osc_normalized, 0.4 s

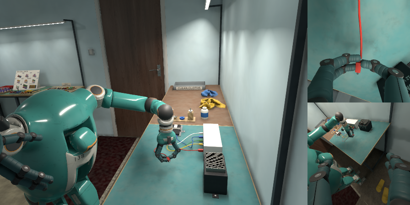R 331 -333 368, 29 73 -61, 73 -59 -35, 126, tips 0 -75 146, 12 74 147, -12 74 147. L 484 151 74, 2 -7 -100, 79 61 -2, 2, tips 0 11 128, 12 -3 130, -12 -12 130. Base. Camera 765 -618 631, -38 87 -31, 93 37 -7

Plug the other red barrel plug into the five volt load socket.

[0.000, 0.000, 0.000, 0.000, 0.000, 0.000, -1.00, 0.000, 0.000, 0.000, 0.000, 0.000, 0.000, 0.000, 0.000, 0.000, 0.215, -0.029, 0.068, -0.172, 0.119, 0.675, 1.00, 0.000, 0.000, 0.000, 0.000, 0.000, 0.000, 0.000, 0.000, 0.000, 0.000, 0.000, 0.000]
